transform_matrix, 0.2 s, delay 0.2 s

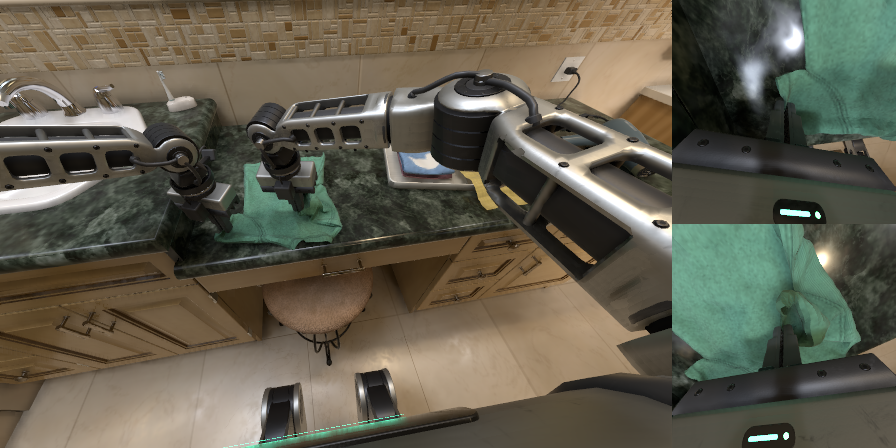R 515 25 33, 12 -9 -99, -24 -97 6, 2. L 485 194 20, 6 -2 -100, -35 -94 0, 3. Base. Head -8 50. Camera 116 -11 429, 64 -9 -77, -14 -99 0
right matrix: 0.963 -0.242 0.121 0.515 -0.232 -0.968 -0.092 0.025 0.140 0.061 -0.988 0.033; gripper: 0.002
left matrix: 0.936 -0.346 0.063 0.485 -0.346 -0.938 -0.022 0.194 0.067 -0.001 -0.998 0.020; gripper: 0.003
base: 0.000 0.000 0.000
head: -0.139 0.873

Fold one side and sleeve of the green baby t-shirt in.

right matrix: 0.966 -0.237 0.098 0.514 -0.241 -0.970 0.026 0.029 0.089 -0.049 -0.995 0.029; gripper: 0.017
left matrix: 0.936 -0.347 0.063 0.485 -0.346 -0.938 -0.021 0.194 0.067 -0.002 -0.998 0.020; gripper: 0.001
head: -0.140 0.875
